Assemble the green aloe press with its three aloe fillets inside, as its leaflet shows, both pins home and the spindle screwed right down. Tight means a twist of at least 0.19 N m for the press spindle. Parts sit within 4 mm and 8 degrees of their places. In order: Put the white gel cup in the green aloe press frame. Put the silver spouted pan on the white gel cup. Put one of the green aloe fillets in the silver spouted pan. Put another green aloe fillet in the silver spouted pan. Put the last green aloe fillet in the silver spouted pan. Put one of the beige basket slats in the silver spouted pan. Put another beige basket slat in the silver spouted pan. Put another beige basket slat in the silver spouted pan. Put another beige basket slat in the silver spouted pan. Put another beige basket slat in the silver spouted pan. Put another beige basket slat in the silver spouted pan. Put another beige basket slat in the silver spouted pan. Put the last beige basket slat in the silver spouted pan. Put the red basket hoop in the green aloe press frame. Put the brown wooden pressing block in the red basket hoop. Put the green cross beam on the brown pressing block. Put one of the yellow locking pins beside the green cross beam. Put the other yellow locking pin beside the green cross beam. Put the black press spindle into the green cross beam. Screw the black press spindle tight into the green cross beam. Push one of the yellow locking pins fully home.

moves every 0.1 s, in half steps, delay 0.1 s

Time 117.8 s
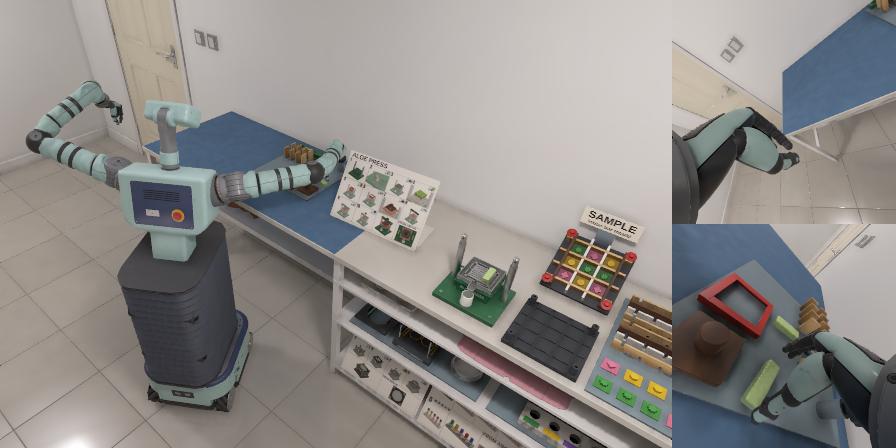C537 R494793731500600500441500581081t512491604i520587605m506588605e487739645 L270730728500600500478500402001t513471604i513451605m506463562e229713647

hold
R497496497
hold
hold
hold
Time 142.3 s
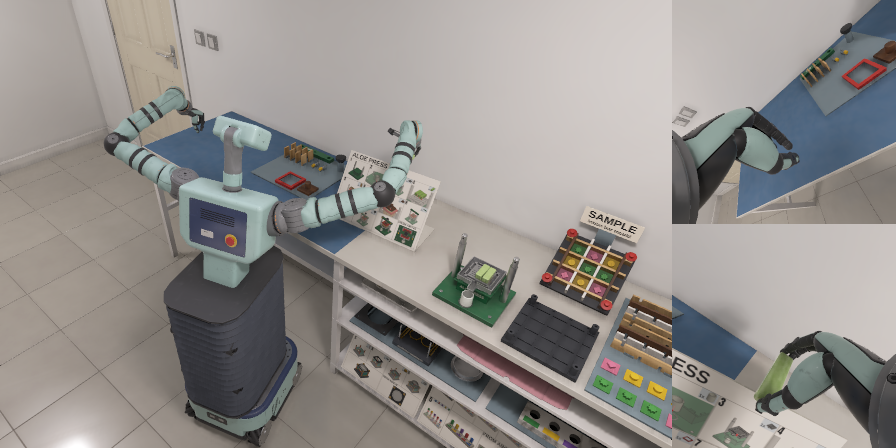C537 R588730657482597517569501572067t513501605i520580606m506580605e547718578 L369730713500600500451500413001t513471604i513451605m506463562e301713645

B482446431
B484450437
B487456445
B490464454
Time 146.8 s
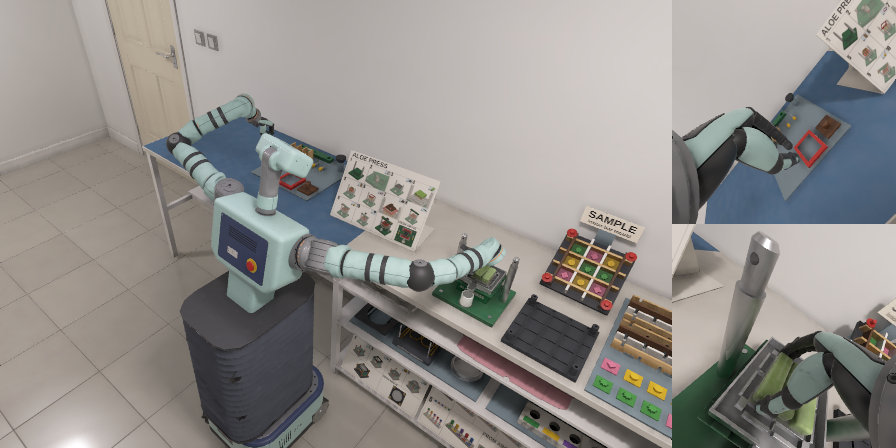C537 R637781558481597515563500578071t513498605i520582606m505581606e569734496 L437730694500600500428500431001t513471604i513451605m506463562e358713649

Rt500497500i500503500m500503500
Ri500502500m500503500
Rt500497500
hold
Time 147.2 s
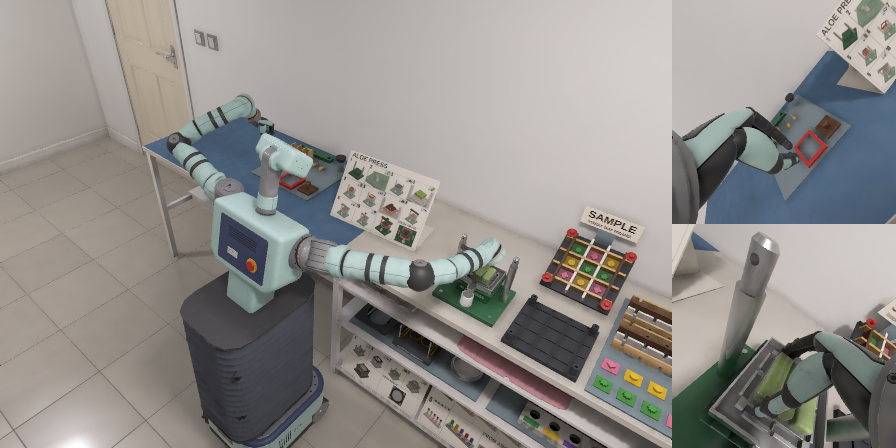C537 R637781558481597515563500578077t513495605i521585606m505584606e569734496 L437730694500600500428500431001t513471604i513451605m506463562e358713649

hold
Ri500501500
R498494499
R497478497
R494460498500498500500
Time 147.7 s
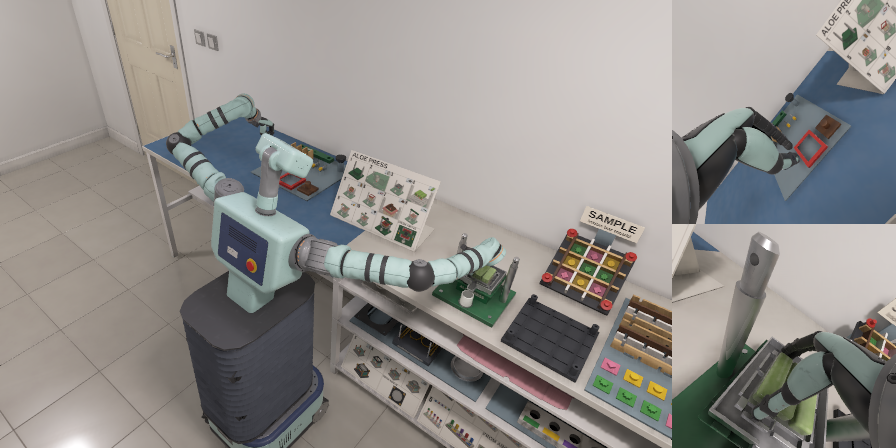C537 R637781558481597515563500578079t513493604i521586605m505585606e569734496 L437730694500600500428500431001t513471604i513451605m506463562e358713649

R485440493498490496500e493474496
R473424485495480490500
R466410478495474488500
R463404476493472486500
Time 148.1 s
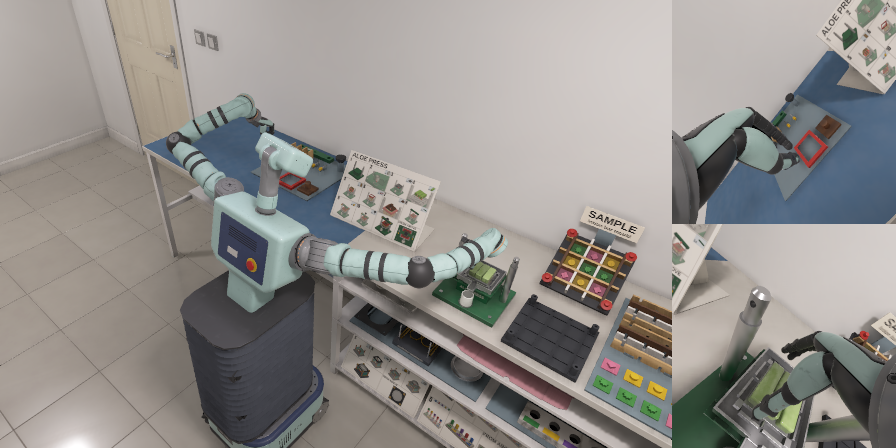C537 R635769557483598512557500582079t513493604i521586606m505585606e568728494 L438730694500600500428500431001t513471604i513451605m506463562e358713648

R461402477493470486500
R460402476493468486500
R460400476495468488500
R461404477495470488500
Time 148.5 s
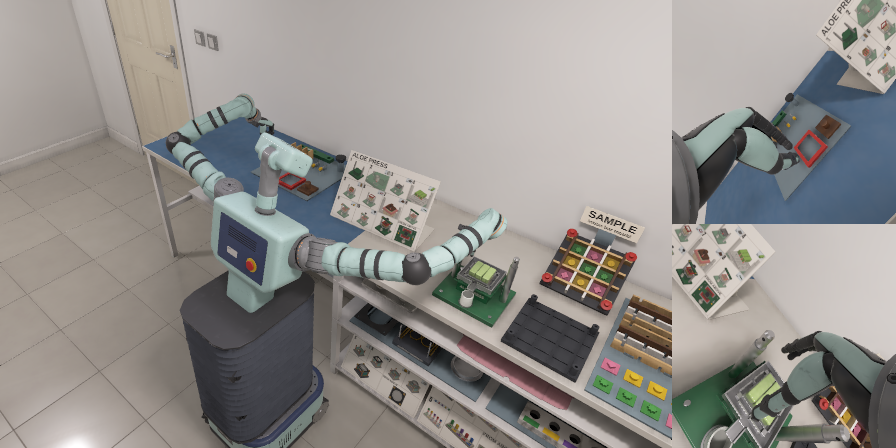C537 R627748552492600504537499593079t513493604i521586606m505585606e564720489 L437730694500600500428500431001t513471604i513451605m506463562e358713649

R470424480495476490500
R479450487497484495500
R490474494
R497490497498498499500
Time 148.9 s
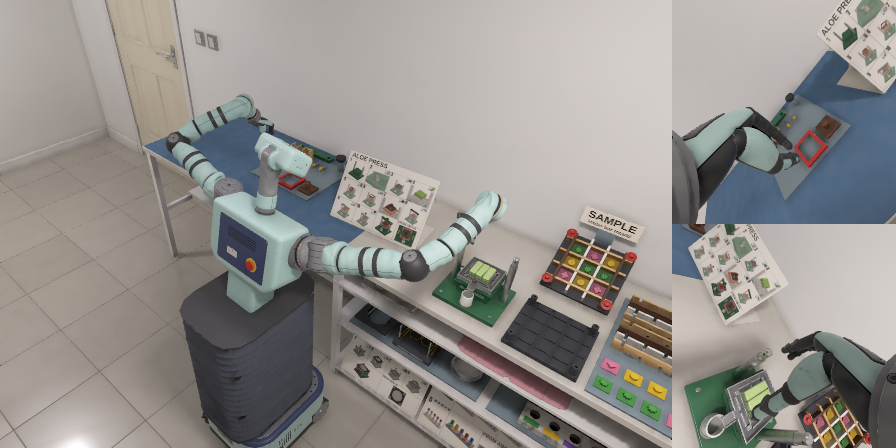C537 R621732548500600500520500598079t513493604i521586606m505585606e563717489 L437730694500600500428500431001t513471604i513451605m506463562e358713649

hold
hold
hold
B501503507
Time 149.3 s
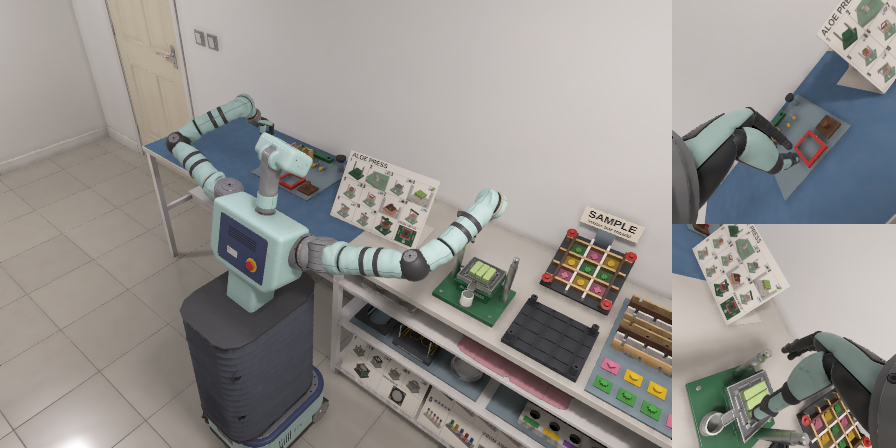C537 R621731548500600499519501598079t513493604i521586606m505585606e563717489 L437730694500600500428500431001t513471604i513451605m506463562e358713649

B503508520
R495496503500500500500 B505514534
B506520546
B508524557
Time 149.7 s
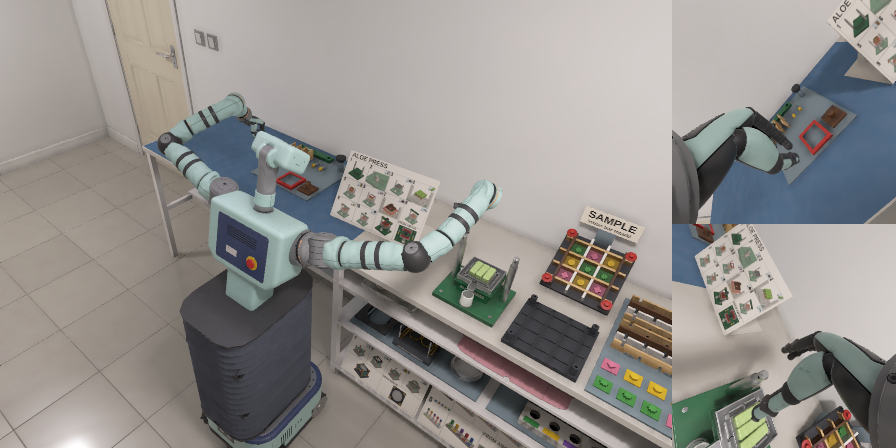C537 R618732565500600500511500599079t513493604i521586606m505585606e564717500 L424729697500600500433500426001t513471604i513451605m506463562e350713647

B509528565
B509530570
B509531572
B509530572
